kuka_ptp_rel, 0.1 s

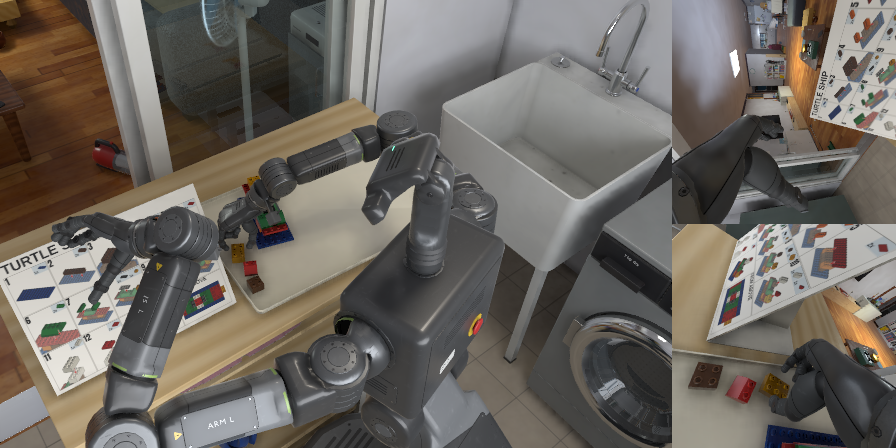R joints 86 34 -93 99 69 -49 25, 513 -42 51, 0 0 -100, 69 72 0, 25, tips 15 19 124, 15 74 125, 6 43 74, -10 40 66, -22 39 59. L joints 98 63 -45 126 52 -110 1, 425 372 412, 37 69 -63, -92 36 -15, 96, tips 15 12 123, 21 -106 124, 4 -106 125, -13 -107 122, -28 -104 102. Torso joints 277. Base. Camera -268 670 1201, 40 -57 -72, -80 -60 4

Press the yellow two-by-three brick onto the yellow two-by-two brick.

R: PTP_REL {A1 -0.63, A2 -0.14, A3 -0.16, A4 -0.28, A5 -0.62, A6 0.45, A7 0.07}
R: GRIP(25.9)
